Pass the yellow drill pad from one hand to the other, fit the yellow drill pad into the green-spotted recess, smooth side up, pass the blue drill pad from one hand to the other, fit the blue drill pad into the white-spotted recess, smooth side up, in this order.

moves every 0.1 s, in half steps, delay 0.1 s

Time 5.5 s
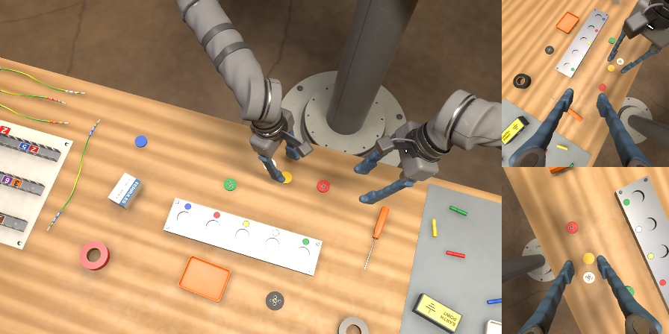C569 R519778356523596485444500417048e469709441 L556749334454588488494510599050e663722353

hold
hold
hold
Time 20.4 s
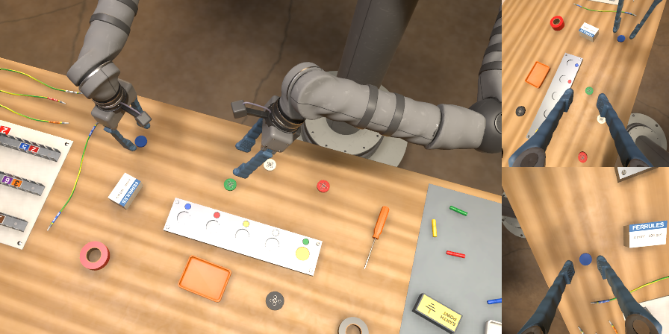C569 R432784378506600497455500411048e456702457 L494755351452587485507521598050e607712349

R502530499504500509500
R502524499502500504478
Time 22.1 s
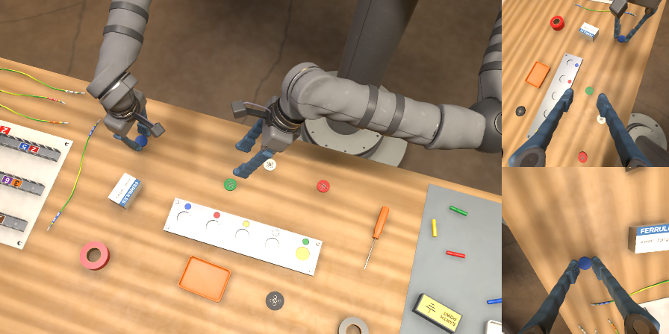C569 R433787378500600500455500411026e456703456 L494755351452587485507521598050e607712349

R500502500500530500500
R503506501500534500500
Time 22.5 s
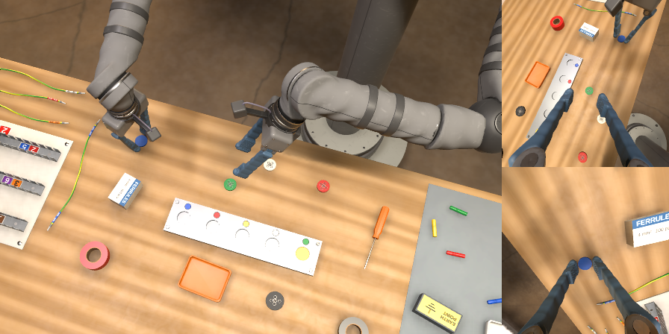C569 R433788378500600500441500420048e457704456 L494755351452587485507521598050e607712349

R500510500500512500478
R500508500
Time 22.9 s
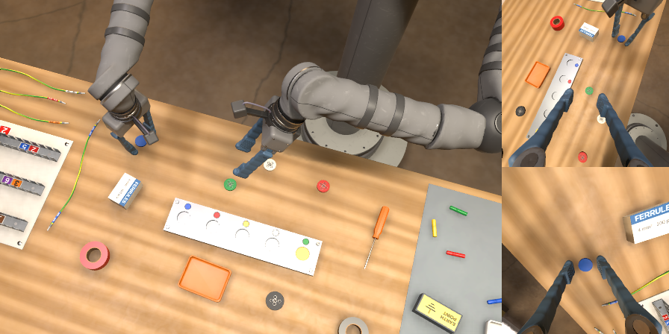C569 R433789378500600500436500423042e457704456 L494755351452586485507521598050e607712349

hold
R500500500
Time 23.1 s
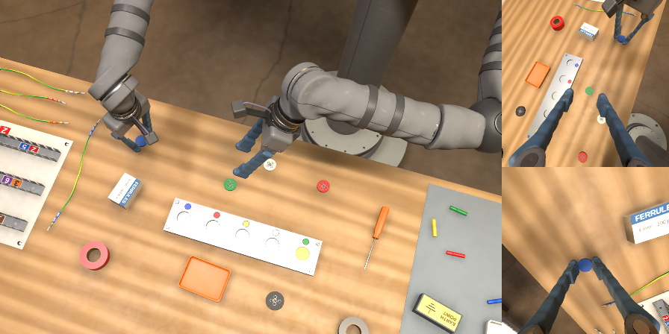C569 R433789378500600500436500423028e457705456 L494755351452586485507521598050e607712349

R500496500
R500490500500500500497
R500486500
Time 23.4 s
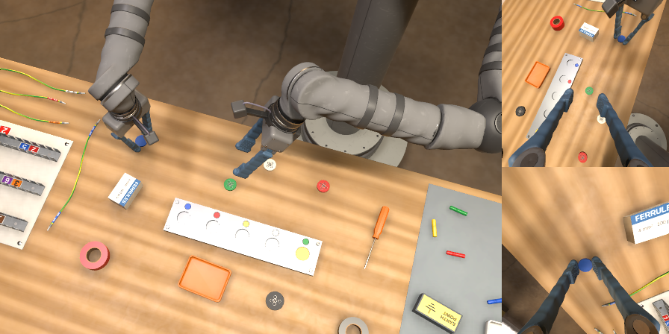C569 R433789378500600500436500423028e457704456 L494755351452587485507521598050e607712349

R500488500
hold
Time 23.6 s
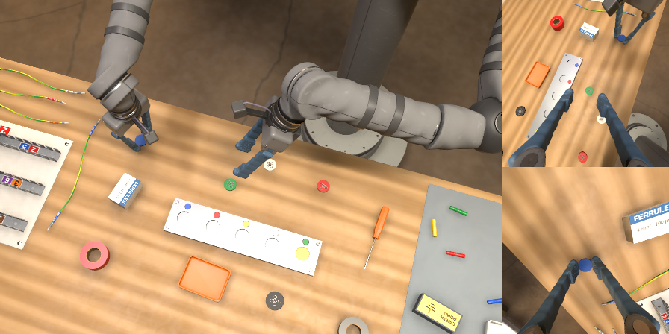C569 R433787378500600500436500423028e456704456 L494755351452587485507521598050e607712349

hold
hold
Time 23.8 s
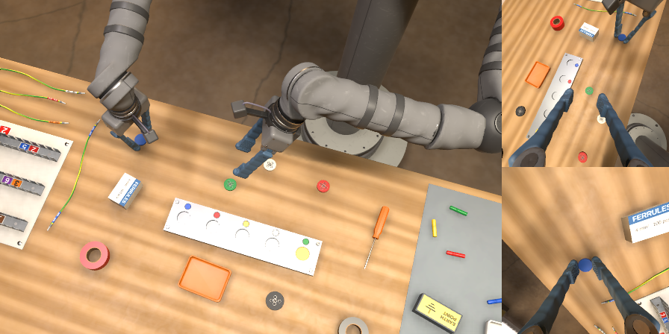C569 R433787378500600500436500423028e456703456 L494755351452587485507521598050e607712349

R503488496500502500500
R508478494501506497500
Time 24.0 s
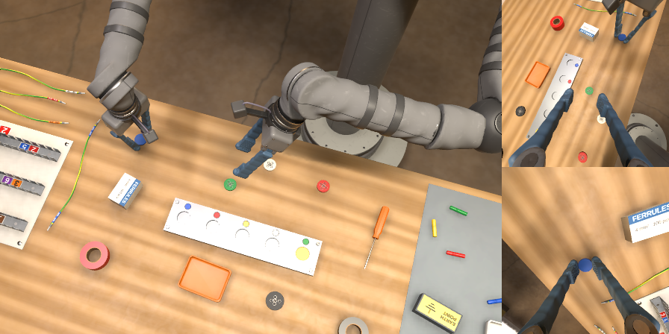C569 R433787378500600500436500423028e456703456 L494755351452587485507521598050e607712349

R518472487500514491500
R526474481501524482500
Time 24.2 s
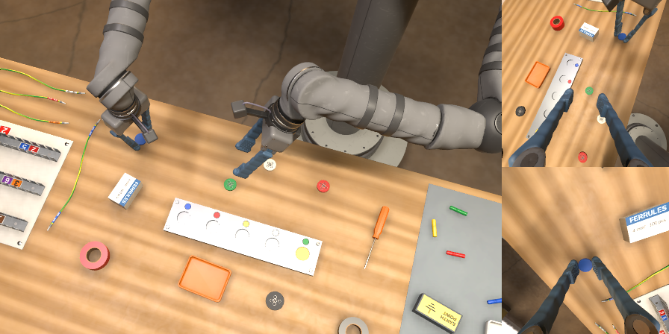C569 R434784377502600500434501425028e456702456 L494755351452587485507521598050e607712349

R537476474499532478500
R546478470501536478500
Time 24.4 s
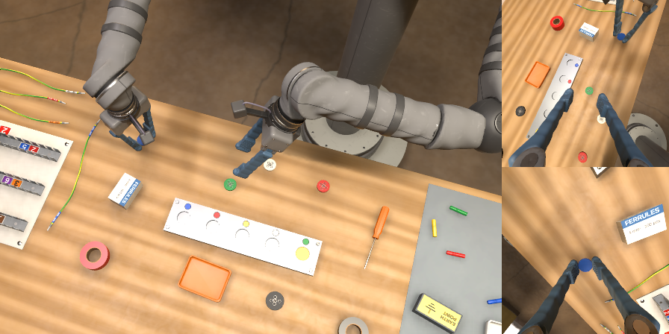C569 R437782375508600500428506431028e458702454 L494755351452587485507521598050e607712349

R552480465501536478500
R558480460500536476500
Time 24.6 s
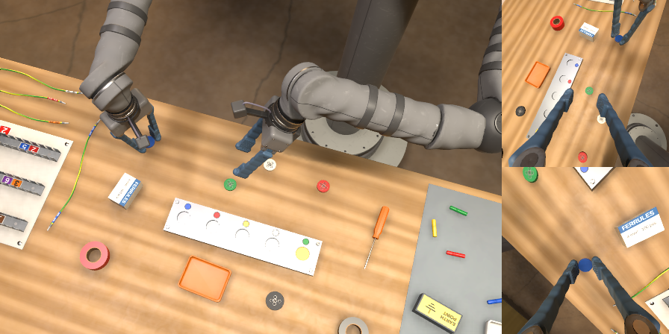C569 R441780372515599498421511440028e459702451 L494755351452587485507521598050e607712349

R564482457500536476500
R567484455500536476500
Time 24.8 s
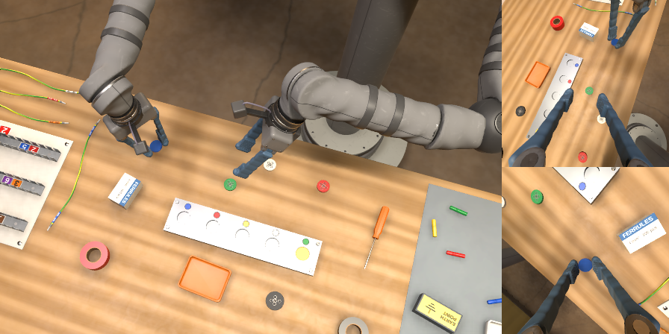C569 R447779369522598496416517449028e461702449 L494755351452587485507521598050e607712349

R570484452502536475500
R572484451500538476500
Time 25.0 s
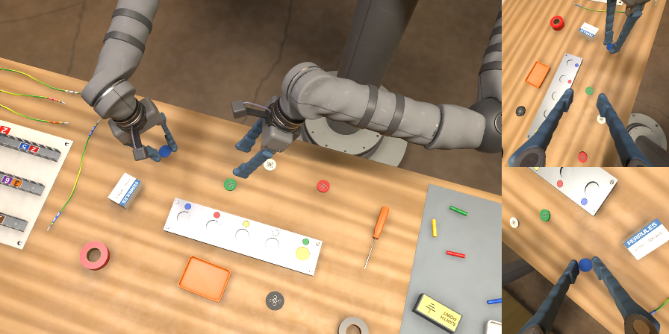C569 R453777364528596494412523458028e463703446 L494755351452587485507521598050e607712349

R573484448500538476500
R574486450500536476500 L496504500
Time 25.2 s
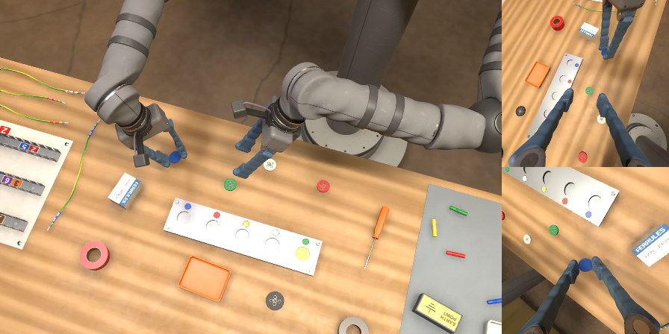C569 R459776360534594490410530469028e464704445 L494755351452587485507521598050e607712349

R571484449500536476500 L475520498
R568484453500536476500 L449540495e458500515
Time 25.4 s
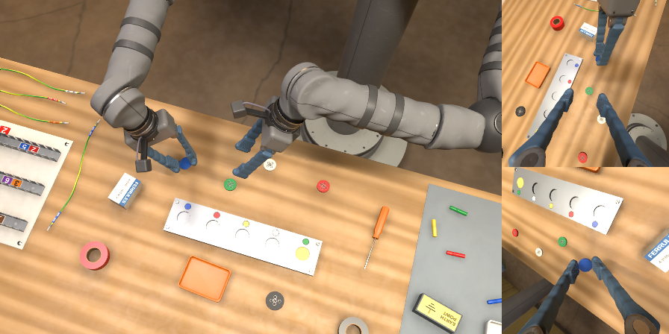C569 R466774356540591487409536479028e466705443 L493756351452587485507521598050e606713350

R559484457501534478500 L425556495e437504525
R550486466500530480500 L414564491
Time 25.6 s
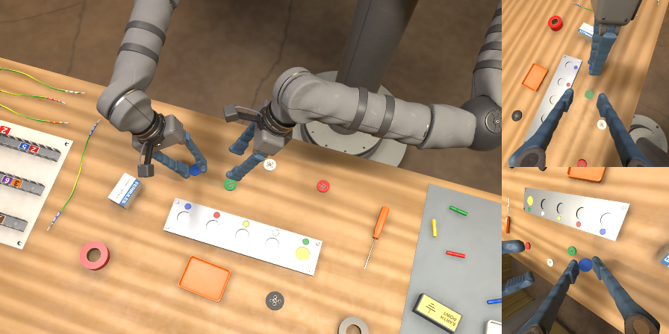C569 R471773352544588482410543489028e467707443 L487761350452587485507520598050e601713352

R533490476499520487500 L420560493
R515494491499510494500 L433550494
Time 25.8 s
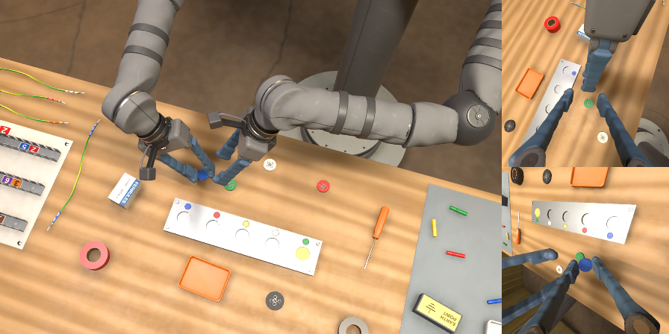C569 R475772349547586479412547495028e467708443 L480766350453587486507520598050e594714355

L452536496
L468526497
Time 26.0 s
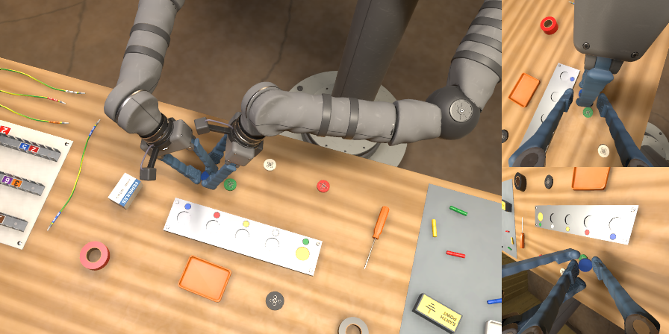C569 R475772349547586478412547496028e467708443 L475770349453587486507520598050e589715359

R500500500 L481514498
hold
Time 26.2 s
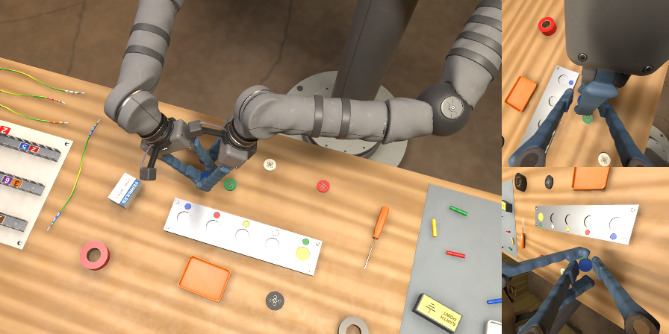C569 R475772349547585478412547496028e467708443 L473772349452587485507520598050e587716360

hold
L500500500498500501476
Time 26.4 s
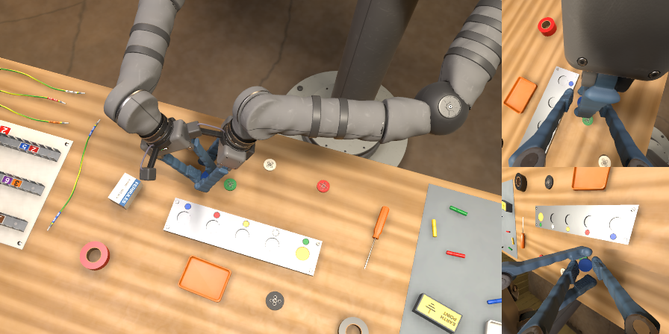C569 R475772349547585478412548496028e467708443 L473772349452587485507521598050e587716360

hold
hold
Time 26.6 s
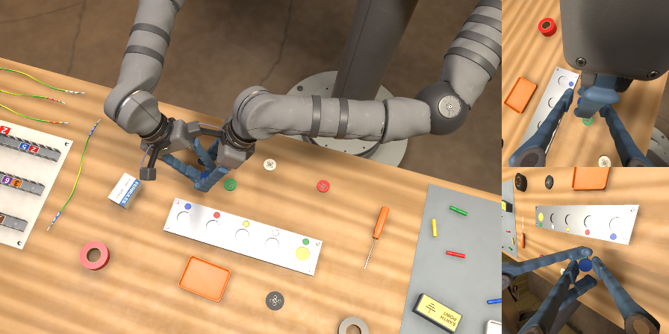C569 R475772349547585478412548496028e467708443 L473772349452586485507521597050e587716360

hold
hold
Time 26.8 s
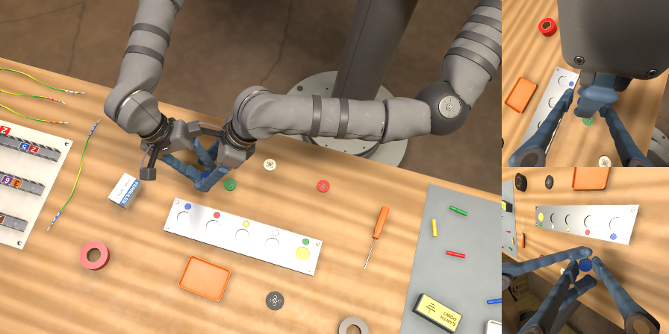C569 R475772349547585478412548496028e467708443 L473772349452586485507521597041e587716360

hold
hold
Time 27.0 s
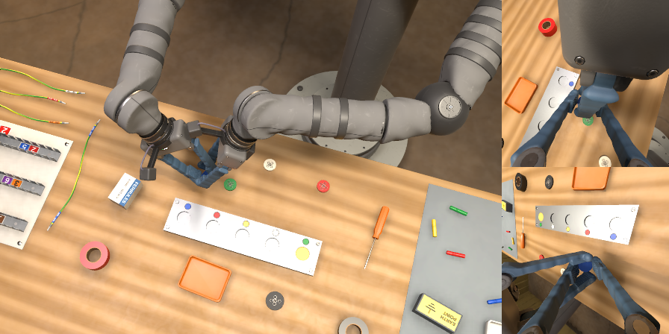C569 R475772349547585478412548496028e467708443 L473772349452586485507521597029e587716360

hold
R500500500500500500534 L500500500500500500496
hold
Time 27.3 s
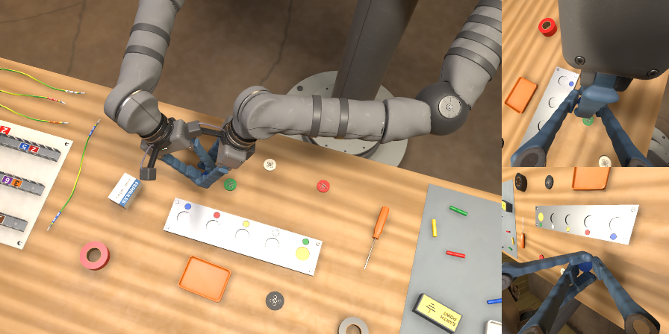C569 R475772349547585478412548496028e467708443 L473772349452586485507521597029e587716360

hold
hold
hold
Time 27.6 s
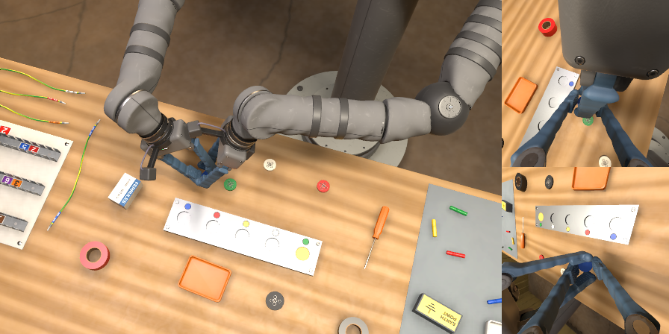C569 R475772349547585478412548496029e467708443 L473772349452586485507521597029e587716360

hold
hold
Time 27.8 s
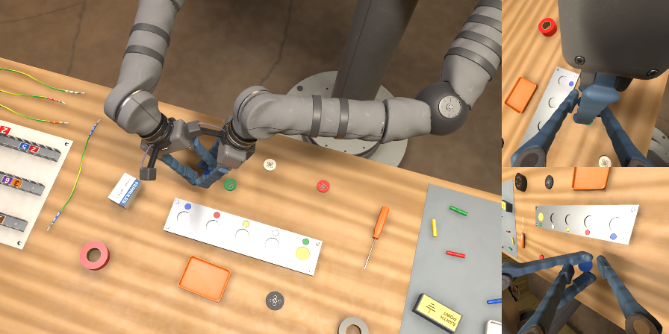C569 R475772349547585478412548496062e467708443 L473772349452586485507521597029e587716360

hold
R495490503
R484470508
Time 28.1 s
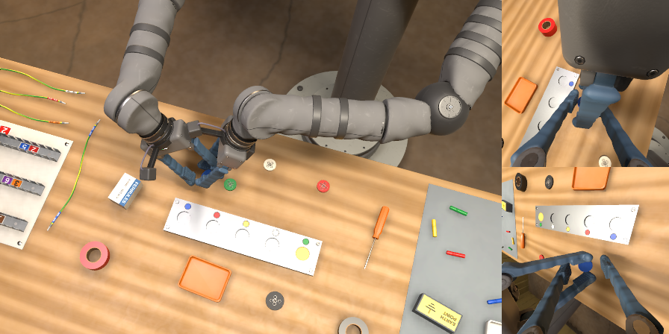C569 R475772349547585478412548496062e467708443 L473772349452586485507521597029e587716360

R465444514
R445420523
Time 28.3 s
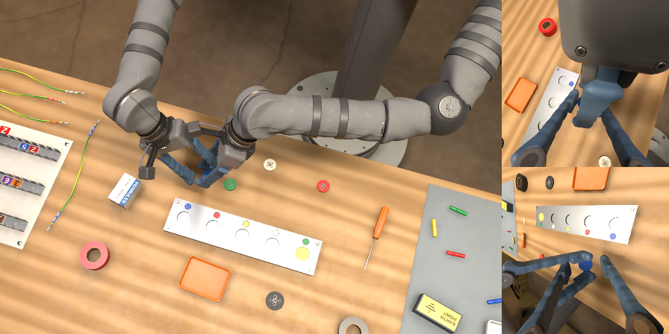C569 R474769349547585478412548496062e465706444 L473772349452586485507521597029e587716360

R426412530 L517500494503498501500
R410418533 L549498482505492502500
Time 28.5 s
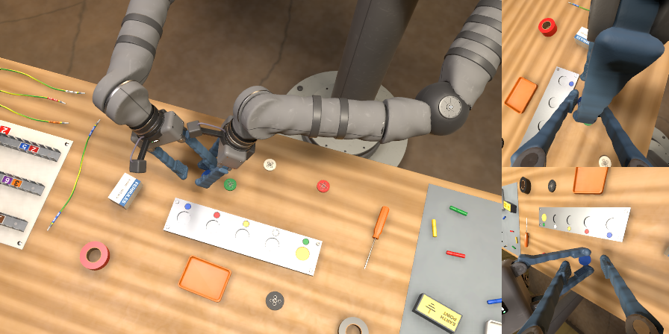C569 R469762352547585478412547496062e463701446 L473772349452586485507521597029e588716360

R410434533500500500528 L580500463509486505500
R424448526 L600500449511482506500
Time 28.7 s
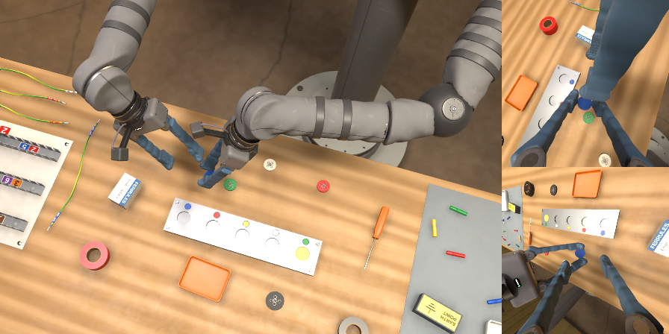C569 R460755355547585478412547496062e462697446 L477771347452586485504520598029e594717356

R448466520 L606502439511478506500
L607502431511478506500
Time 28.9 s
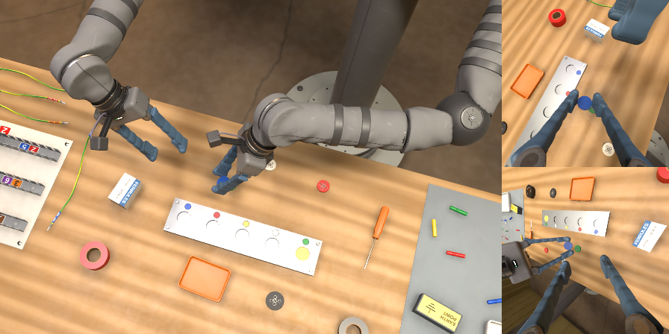C569 R454750357547585477412548496076e462694446 L486772342451586485498517599029e604719353

R490494502 L604506425511476506500
L600508421514476507500e597520486
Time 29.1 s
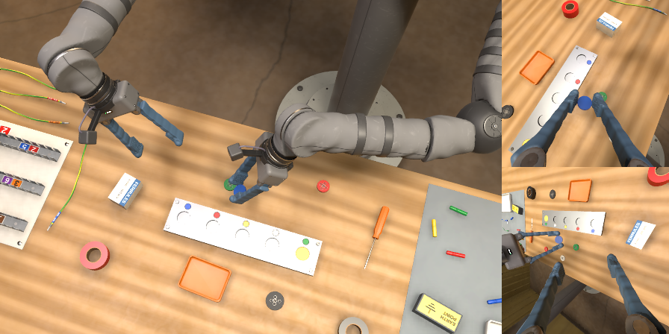C569 R452749358547585478412548496090e462693445 L495772336450585484491513599029e613720350

L594514419515474508500
L586522418515472508500
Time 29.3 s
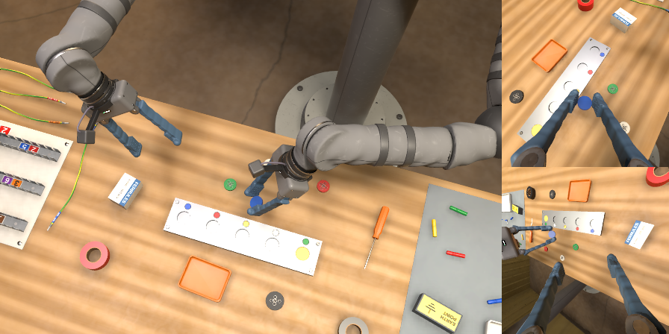C569 R452749358547585478412547496090e462693445 L504772329450585484483509598029e622722349

L570530428512474508500
L548538447509482505500
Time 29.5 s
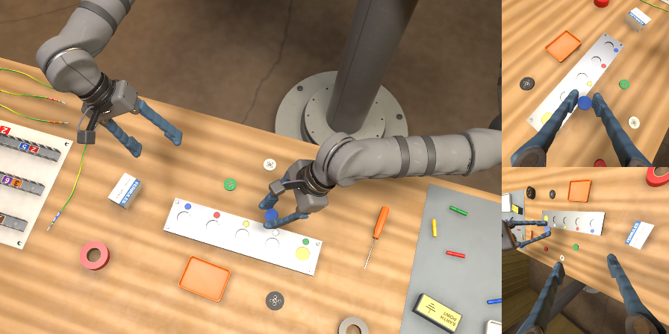C569 R452749358547585478412547496090e462693445 L511774322449584484475503597029e628724349

L529534467505490502500
hold
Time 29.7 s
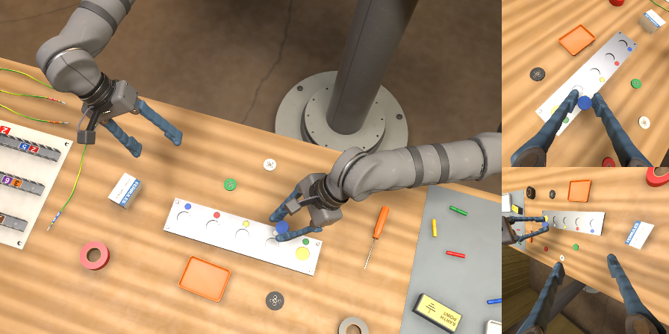C569 R452749358547585478412547496090e462693445 L515778318448584483470500595029e630726350

L506508493500498500500
L502502499
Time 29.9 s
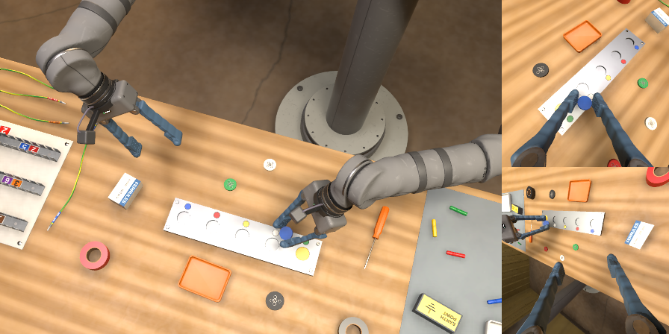C569 R452749358547585478412547496090e462693445 L516779316448584483469500595029e630726350

hold
hold
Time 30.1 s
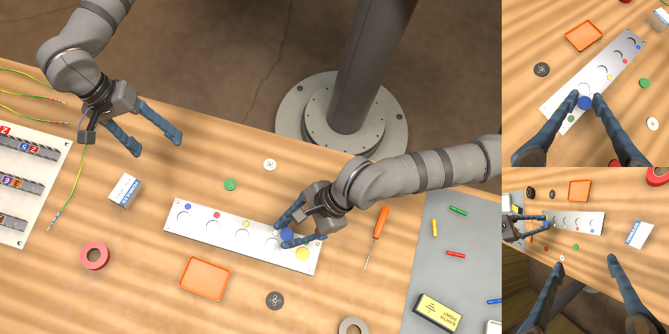C569 R452749358547585478412547496090e462693445 L516779316448584483469500595029e630726350

hold
hold
L480508490501500497500
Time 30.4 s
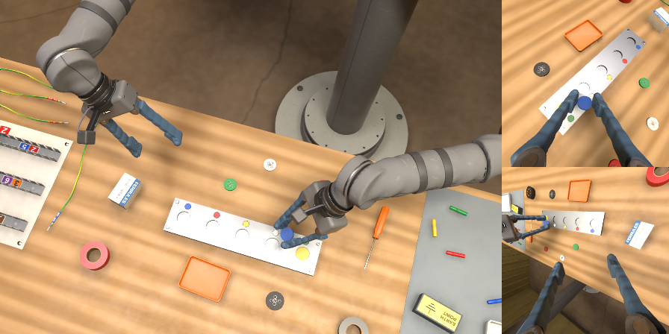C569 R452749358547585478412547496090e462693445 L516779316449584483469500595029e630726350

L460516481503500492500
L454522477503500492500
